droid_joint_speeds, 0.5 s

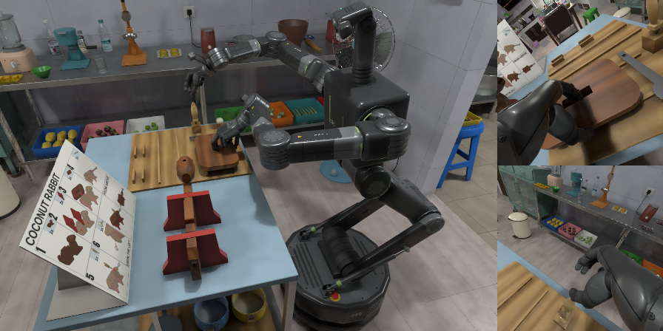R joints 125 63 -114 97 55 -81 117, 594 -454 190, 43 5 -90, 28 -96 8, 36, tips 15 21 124, 24 72 125, 6 72 125, -10 40 66, -22 39 60. L joints 91 -7 -91 89 42 -90 101, 477 -176 58, 7 -12 -99, -100 -5 -7, 56, tips 15 -11 125, 24 -82 125, 6 -82 125, -10 -40 59, -21 -40 54. Torso joints 207. Base. Camera 593 939 772, -15 -80 -59, -98 19 -1

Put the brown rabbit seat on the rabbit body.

[0.00, 0.00, 0.00, 0.00, 0.00, 0.00, 0.00, 0.62, 0.000, 0.000, 0.000, 0.000, 0.000, 0.000, 0.000, 0.000, 0.000, 0.000, 0.000, 0.000, 0.000, 0.000, 0.000, 0.61, 0.06, 0.15, -0.03, 0.60, -0.04, -0.10, 0.57, 0.000, 0.000, 0.000, 0.000, 0.000, 0.000, 0.000, 0.000, 0.000, 0.000, -0.002, -0.005, -0.002, -0.004, -0.006, 0.000, 0.000, 0.000, 0.000]
